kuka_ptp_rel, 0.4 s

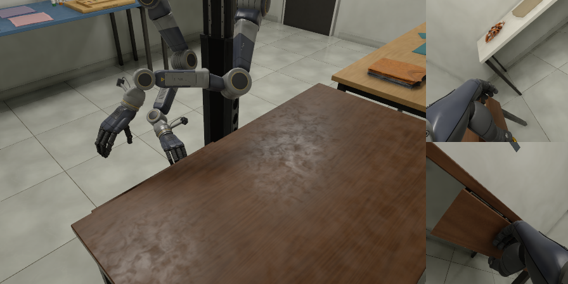R joints 81 -20 -73 61 74 -47 -119, 423 82 31, 35 47 -81, 49 65 58, 22, tips 15 28 124, 21 66 126, 4 65 126, -12 66 122, -27 68 109. L joints 2 47 -56 68 17 -61 32, 595 -61 206, 8 -3 -100, -93 37 -9, 85, tips 15 3 124, 21 -96 125, 4 -97 126, -12 -97 122, -28 -98 105. Torso joints 609. Base. Camera 1223 589 835, -73 -35 -59, -42 91 -1

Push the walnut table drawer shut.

R: PTP_REL {A1 8.78, A2 -3.46, A3 -7.90, A4 -4.96, A5 -1.88, A6 2.55, A7 -2.31}
R: GRIP(29.9)
R: SET_index({index_x 0.9, index_y -0.3, index_z -0.3})
R: SET_middle({middle_x 0.0, middle_y 1.2, middle_z -0.2})
L: PTP_REL {A1 0.02, A2 -0.03, A3 -0.02, A4 0.09, A5 -0.05, A6 -0.04, A7 0.04}
